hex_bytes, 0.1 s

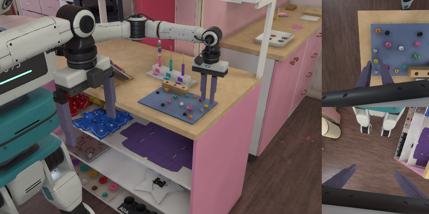R -174 430 613, 0 100 0, 55 0 84, 128. L 181 614 1059, 0 100 0, -87 0 50, 25. Base. Camera 665, -1 52 85, 100 1 0

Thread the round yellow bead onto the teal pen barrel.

8008008008008008000007FC80A855800800800CDD800800800
